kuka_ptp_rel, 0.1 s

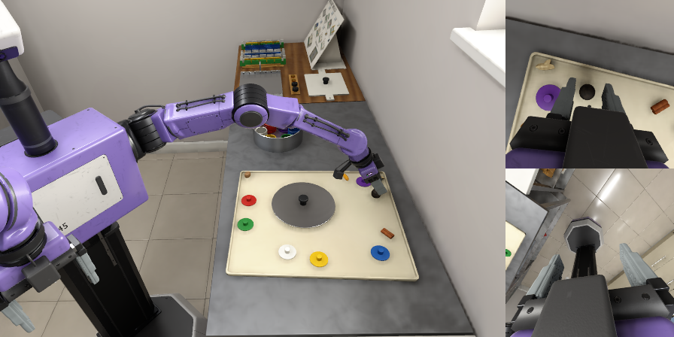R joints 148 39 64 106 97 115 -160, 401 -137 370, 0 0 -100, 0 -100 0, 94. L joints 113 37 -30 55 40 -29 -17, 544 738 60, 39 36 -85, 67 -74 0, 45. Torso joints 782. Base. Camera 840 -132 857, -54 54 -64, 74 67 -6

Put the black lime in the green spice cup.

R: PTP_REL {A1 0.07, A2 0.14, A3 -0.01, A4 0.13, A5 -0.02, A6 0.01, A7 0.00}
L: PTP_REL {A1 -0.69, A2 0.20, A3 0.58, A4 -0.22, A5 -0.02, A6 0.48, A7 -0.28}
